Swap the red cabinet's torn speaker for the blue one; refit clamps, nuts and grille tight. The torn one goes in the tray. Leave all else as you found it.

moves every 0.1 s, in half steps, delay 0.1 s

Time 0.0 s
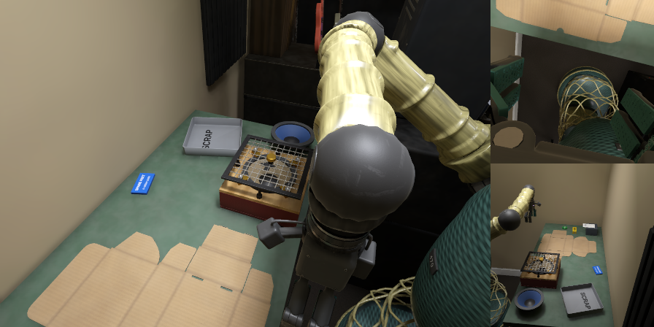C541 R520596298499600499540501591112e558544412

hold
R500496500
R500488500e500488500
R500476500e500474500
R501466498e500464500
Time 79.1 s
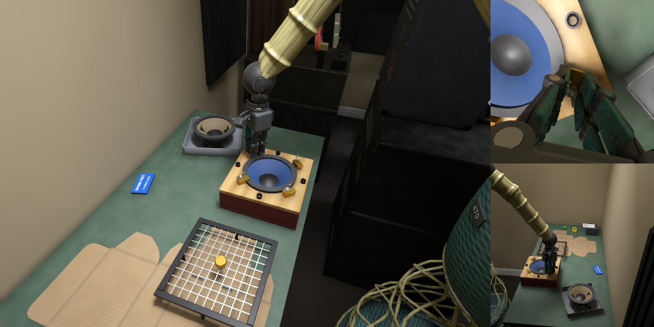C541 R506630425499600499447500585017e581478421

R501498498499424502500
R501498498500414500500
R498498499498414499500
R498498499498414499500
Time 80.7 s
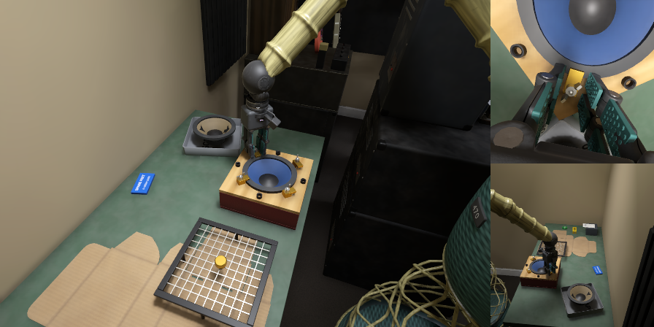C541 R506629425501600498409500458028e591491450

R500500500
R500492500503500500500
R501486498504508501500
R500488497504544501500
R500494500502578501500
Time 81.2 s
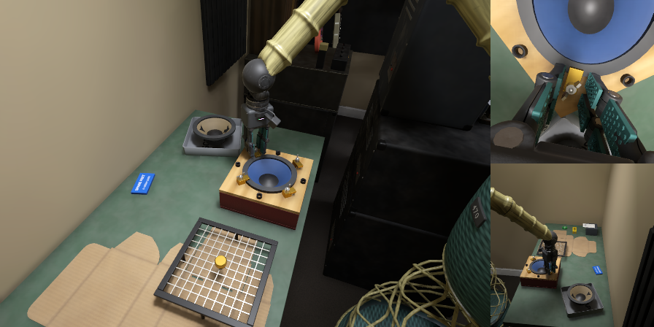C541 R506628424500600500407500464028e591489448

R498498499500560500500
R500500500500522500500
hold
R502500501500500500472
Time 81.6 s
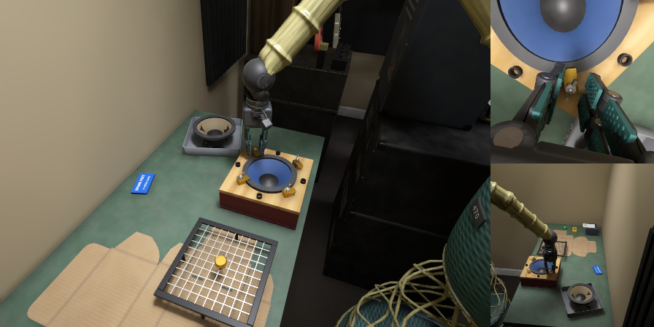C541 R506627425500600500400500498028e589484441

hold
hold
hold
R498498499500506500500
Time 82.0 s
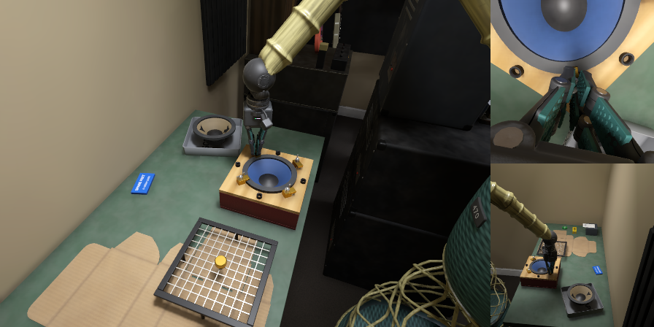C541 R506627425500600500400500498006e589484441

R498498499500542500500
R498498499502582501500
R498498499503602500500
R498498499503606500500
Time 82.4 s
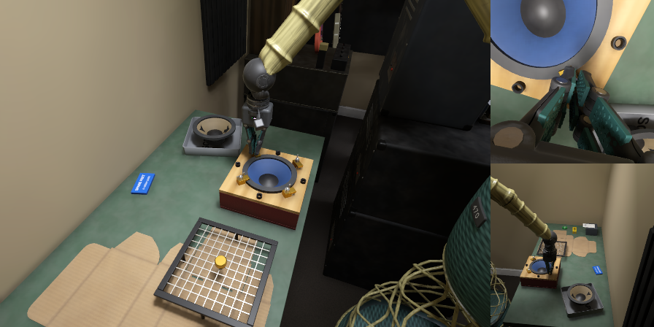C541 R506627425500600499407500537005e587482435

R498498499503606500500
R498498499503606500500
R498498499503606500500
R498496499503606500500
